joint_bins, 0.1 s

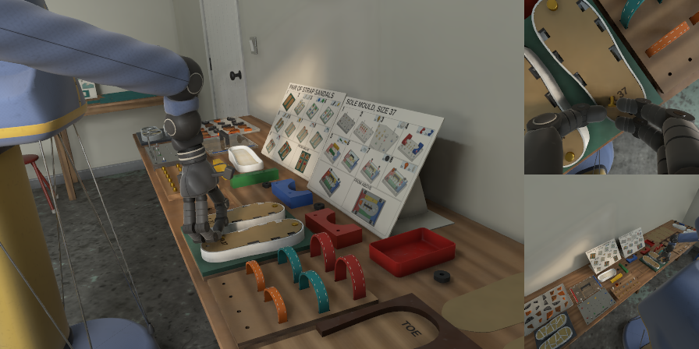R joints 88 72 -112 120 -67 -21 -111, 588 -480 33, 14 -7 -99, -41 -91 1, 12, tips 0 -19 159, 15 16 160, -15 16 160. Torso joints 781. Base. Camera 672 -1405 474, 3 95 -32, 99 -7 -9

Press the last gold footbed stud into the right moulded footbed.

128 128 128 128 128 128 128 9 128 129 128 128 127 128 128 127 128 128 128 128 128
